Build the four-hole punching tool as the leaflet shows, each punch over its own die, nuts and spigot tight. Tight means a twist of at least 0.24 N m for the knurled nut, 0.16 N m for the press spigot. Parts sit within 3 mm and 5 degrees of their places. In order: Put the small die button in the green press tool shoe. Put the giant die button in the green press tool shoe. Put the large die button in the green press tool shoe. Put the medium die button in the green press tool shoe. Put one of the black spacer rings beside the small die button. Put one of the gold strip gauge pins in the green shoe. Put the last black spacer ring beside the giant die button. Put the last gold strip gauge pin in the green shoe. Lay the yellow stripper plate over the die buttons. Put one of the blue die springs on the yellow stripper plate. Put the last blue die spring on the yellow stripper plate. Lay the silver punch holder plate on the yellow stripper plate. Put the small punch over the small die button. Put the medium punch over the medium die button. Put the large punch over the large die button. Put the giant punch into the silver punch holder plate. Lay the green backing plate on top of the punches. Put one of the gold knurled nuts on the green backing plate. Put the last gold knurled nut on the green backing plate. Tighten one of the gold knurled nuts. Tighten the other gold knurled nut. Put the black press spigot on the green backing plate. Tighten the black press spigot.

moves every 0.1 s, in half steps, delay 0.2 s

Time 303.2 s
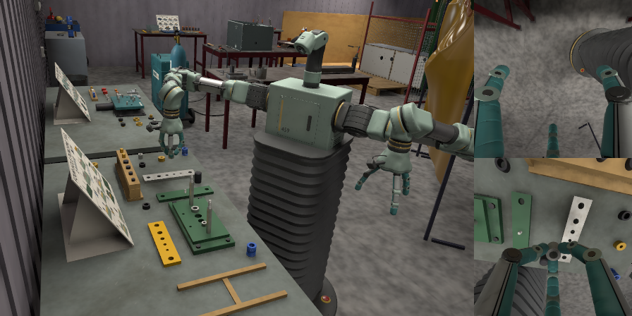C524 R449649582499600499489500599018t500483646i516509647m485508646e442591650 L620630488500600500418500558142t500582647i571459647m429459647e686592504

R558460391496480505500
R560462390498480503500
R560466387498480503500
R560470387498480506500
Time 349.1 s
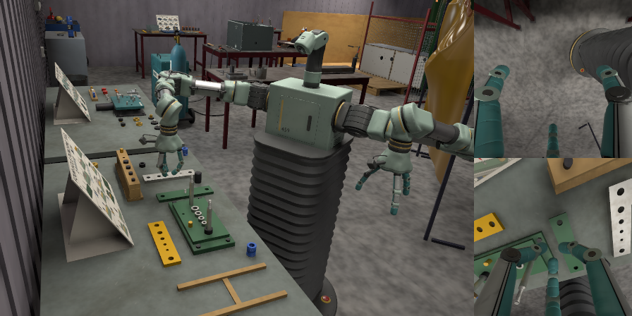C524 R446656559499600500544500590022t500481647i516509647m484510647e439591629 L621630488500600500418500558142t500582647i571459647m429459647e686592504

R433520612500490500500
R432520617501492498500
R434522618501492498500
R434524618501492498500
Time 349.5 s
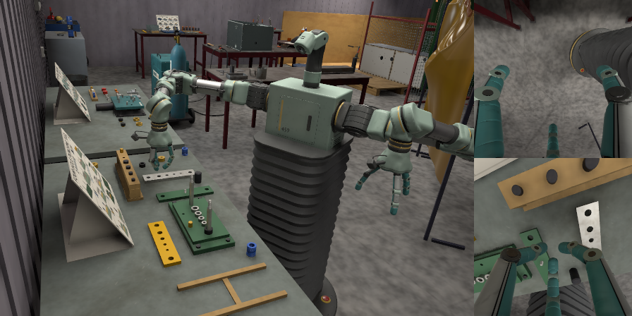C524 R434660579499600500538500592022t500481647i516509647m484510647e442594649 L621630488500600500418500558142t500582647i571459647m429459647e686592504

R435524616500492500500
R433522615500494500500
R436522615502494501500
R437522613502494501500
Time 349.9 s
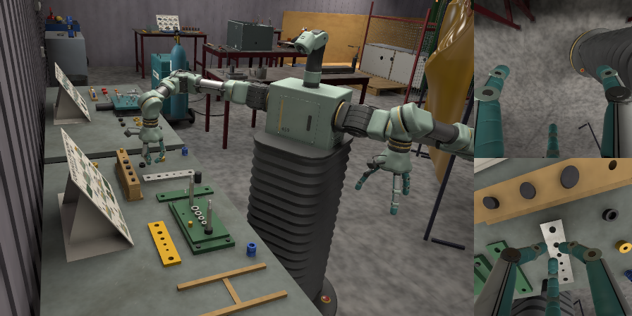C524 R422664600500600500534500594022t500481647i516509647m484510647e447597666 L621630488500600500418500558142t500582647i571459647m429459647e686592504

R440526610
R444528603
R456532582500498500500
R473536550
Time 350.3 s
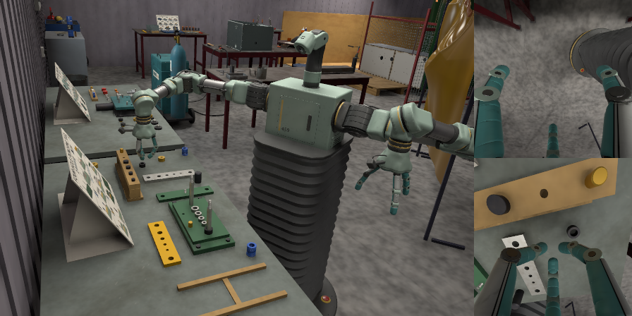C524 R410669620500600500532500595022t500481647i516509647m484510647e452599675 L620630488500600500418500558142t500582647i571459647m429459647e686592504

R489530522
R498518506
hold
hold
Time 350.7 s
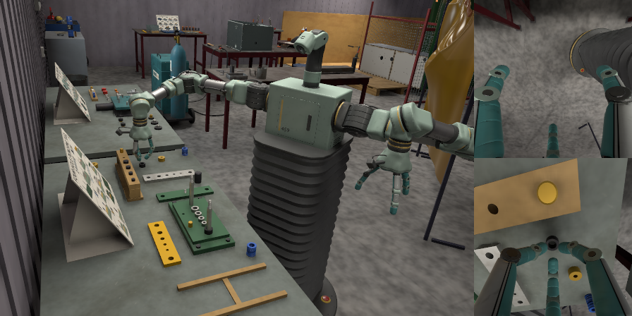C524 R407675626500600500531499595022t500481647i516509647m484510647e453600677 L620630488500600500418500558142t500582647i571459647m429459647e686592504

hold
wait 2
R506496499
hold
hold
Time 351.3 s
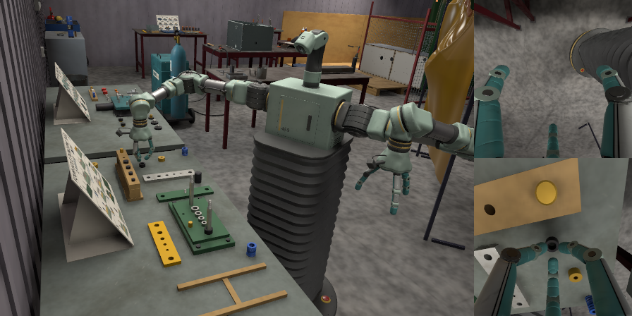C524 R407675626500600500531500595022t500481647i516509647m484510647e453600677 L620630488500600500418500558142t500582647i571459647m429459647e686592504

hold
R503506500t500497500i503502500m497502500
R506514499t500489500i509505500m491505500
R507524498
R507526498
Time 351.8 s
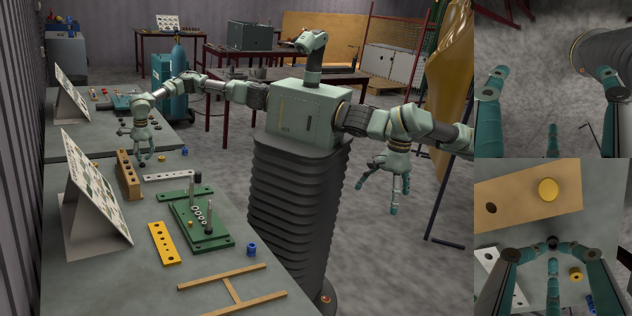C524 R407676626500600500531500595025t500479647i518510647m482510647e453600677 L620630488500600500418500558142t500582647i571459647m429459647e686592504

R506524499
R502520501
R502510501
hold
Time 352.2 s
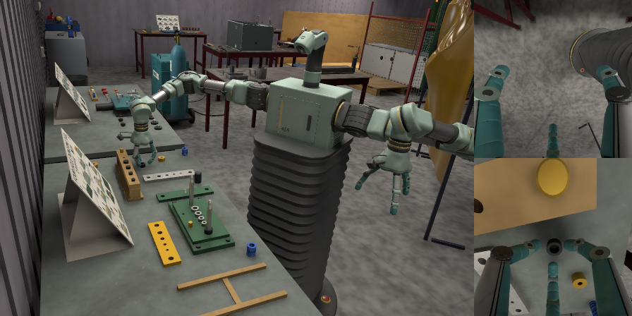C524 R408681625500600501531499595042t500470647i525514647m475515647e452600676 L620630488500600500418500558142t500582647i571459647m429459647e686592504

R503498500499500502500
hold
hold
Rt500505500i495497500m504498500
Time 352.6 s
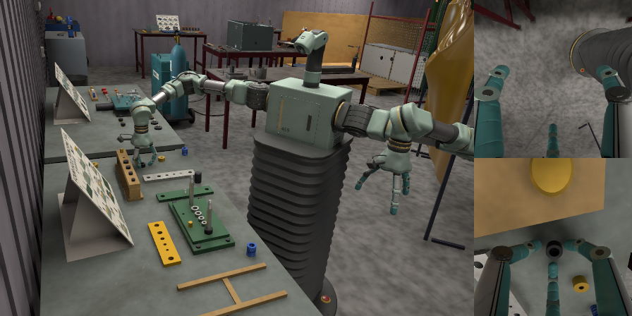C524 R408682625500600500531500595043t500470647i525514647m475515647e452600676 L620630488500600500418500558142t500582647i571459647m429459647e686592504

Rt500506500m504497500
Rt500506500i494497500m504497500
Rt500506500i494497500m504497500
Rt500506500i494497499m505498500
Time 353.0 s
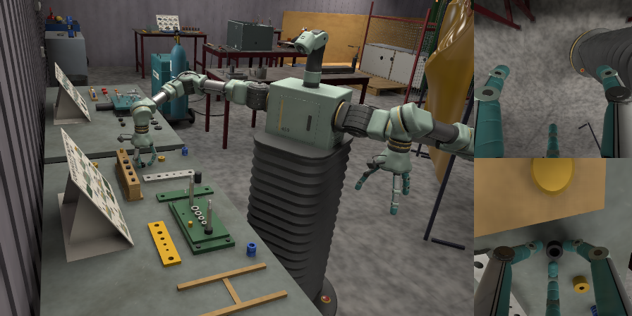C524 R408682625500600500531500595034t500475647i522512647m478513647e452600676 L620630488500600500418500558142t500582647i571459647m429459647e686592504

Rt500506500i494497499m505498500
Rt500506500i494497500m505498500
Rt500503499i497498499m503498499
Rt500506496i491495495m508495495
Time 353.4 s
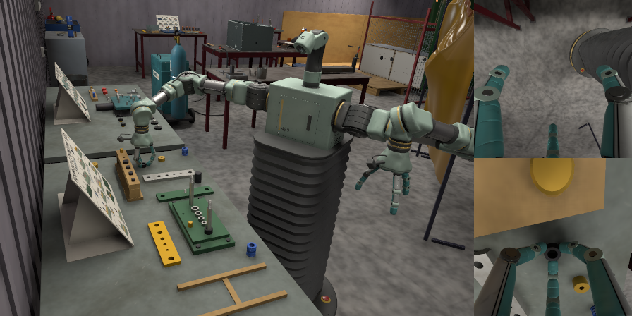C524 R408682625500600500531500595024t500481647i517510647m482511647e452600676 L620630488500600500418500558142t500582647i571459647m429459647e686592504

Rt500510494i486492491m513492492
Rt500512494i486491491m514492492
Rt500511495i487492493
R502496501
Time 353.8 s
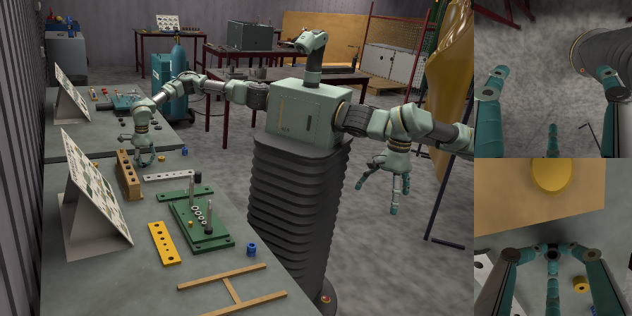C524 R408682625500600500531500595021t500482646i515509646m482510646e452600676 L620630488500600500418500558142t500582647i571459647m429459647e686592504

hold
hold
R499482502
R501464498
R512440481
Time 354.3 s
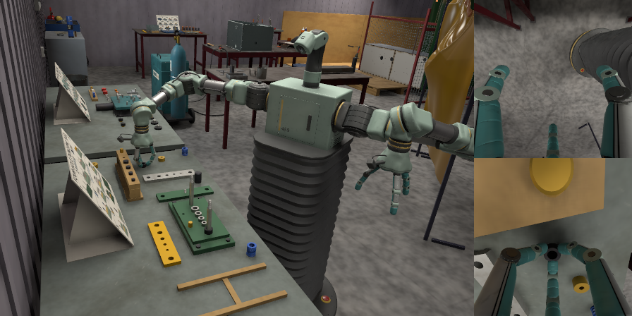C524 R408681625500600500531500595021t500482646i515509646m482510646e452600676 L620630488500600500418500558142t500582647i571459647m429459647e686592504

R529424462500502500500
R547424435500506500500
R560432417500510500500
R571448406500514500500
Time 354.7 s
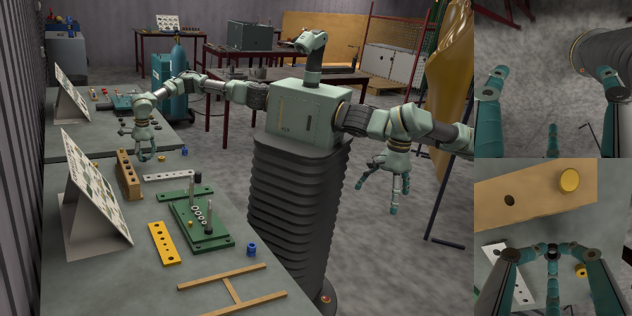C524 R412670619499600500532500595021t500482646i515509646m483510646e452599676 L620630488500600500418500558142t500582647i571459647m429459647e686592504

R576458402500518500500
R579460402501520498500e470480440 Le497500500
R580458400501522498500
R580456400500524500500
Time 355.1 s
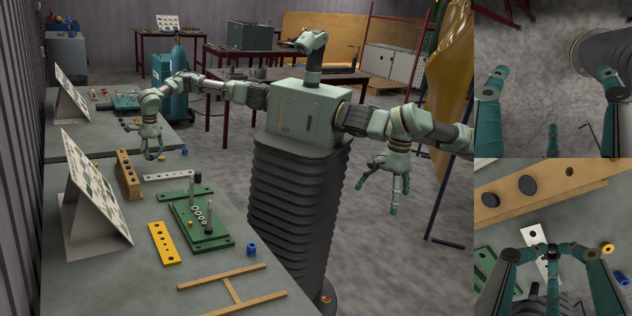C524 R424662602499600500542500591021t500482646i515509646m483510646e448598668 L620630488500600500418500558142t500582647i571459647m429459647e686592504

R582458401498526499500
R578460403498526499500
R574460405498528499500
R574460405498526499500e480472400
